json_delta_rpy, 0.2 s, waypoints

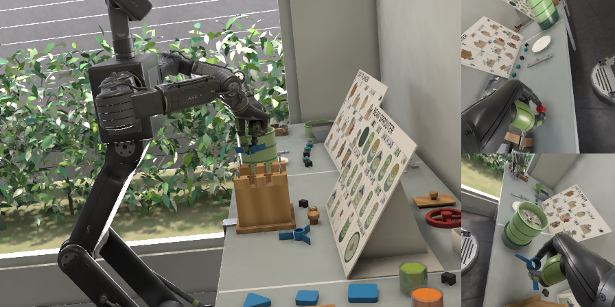R 398 -270 163, -1 1 -100, 51 86 0, 13, tips 15 25 125, 15 63 126, 7 45 63, -10 43 56, -22 42 51. L 378 410 44, -1 -1 -100, -50 86 0, 5, tips 15 -33 124, 16 -61 124, 7 -45 63, -10 -43 56, -22 -42 51. Base. Camera 487 -1898 583, -9 96 -26, 99 6 -13

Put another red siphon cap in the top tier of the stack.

{"right": {"position": {"x": -0.1, "y": -0.2, "z": 0.0}, "grip": 0.00, "thumb": {"thumb_x": 0.7, "thumb_y": 12.9, "thumb_z": -2.7}, "index": {"index_x": 2.0, "index_y": -12.4, "index_z": -4.2}, "middle": {"middle_x": 0.0, "middle_y": 0.1, "middle_z": 0.0}, "ring": {"ring_x": -0.2, "ring_y": -0.5, "ring_z": -0.4}, "little": {"little_x": 0.4, "little_y": 0.0, "little_z": 0.0}}, "left": {"position": {"x": 1.7, "y": -26.4, "z": 29.9}, "rotation": {"roll": 0.3, "pitch": 0.4, "yaw": 0.5}, "grip": 0.00, "thumb": {"thumb_x": 0.6, "thumb_y": -8.6, "thumb_z": -2.3}, "index": {"index_x": 1.2, "index_y": 8.8, "index_z": -2.9}, "middle": {"middle_x": 0.0, "middle_y": 0.2, "middle_z": -0.2}, "ring": {"ring_x": -0.1, "ring_y": -0.5, "ring_z": -0.2}, "little": {"little_x": 0.4, "little_y": -0.1, "little_z": -0.2}}}
